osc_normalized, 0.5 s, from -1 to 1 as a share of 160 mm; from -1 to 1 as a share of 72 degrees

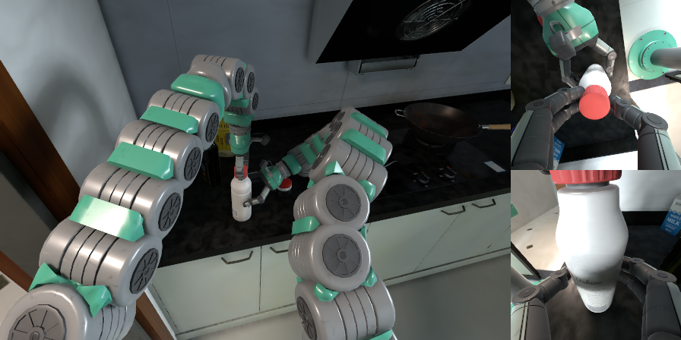R 605 -254 101, 3 91 -41, 100 -4 0, 58, tips 0 -39 145, 12 36 146, -12 37 147. L 602 -251 216, 0 1 -100, -88 47 0, 31, tips 0 24 145, 12 -23 146, -12 -25 146. Camera 27 -35 750, 69 -32 -65, -42 -91 0

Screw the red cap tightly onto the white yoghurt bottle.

[0.000, 0.000, 0.000, 0.000, 0.000, 0.000, 0.31, 0.000, 0.000, 0.000, 0.000, 0.000, 0.000, 0.000, 0.000, 0.000, 0.003, 0.012, -0.008, -0.004, 0.001, -0.589, 0.73, 0.000, -0.001, 0.000, 0.000, 0.004, -0.002, 0.000, 0.000, 0.000]
